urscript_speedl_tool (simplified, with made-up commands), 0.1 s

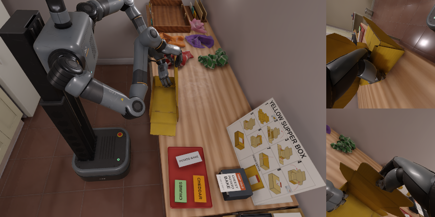R 106 649 851, 22 98 3, 97 -22 10, 0, tips 17 38 123, 24 53 124, 6 51 124, -13 49 120. L 84 891 945, 50 86 5, 3 -8 100, 22, tips 17 -36 124, 26 -77 125, 6 -73 125, -14 -68 122. Base. Camera 1743, 5 78 62, 100 -6 0

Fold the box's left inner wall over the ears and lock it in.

right: speedl(in_tool([0.000, 0.000, 0.000, 0.00, 0.00, 0.00]), a=5)
right: rq_move(254)
right: set_thumb([0.000, 0.000, 0.000])
right: set_index([0.000, 0.000, 0.000])
right: set_middle([0.000, 0.000, 0.000])
right: set_ring([0.000, 0.000, 0.000])
left: speedl(in_tool([-0.004, 0.001, -0.005, 0.27, -0.07, -0.15]), a=5)
left: rq_move(204)
left: set_thumb([0.000, 0.014, 0.001])
left: set_index([0.000, 0.014, -0.003])
left: set_middle([0.000, 0.000, 0.000])
left: set_ring([-0.001, -0.011, -0.003])
set_base([0.000, 0.000, 0.00])
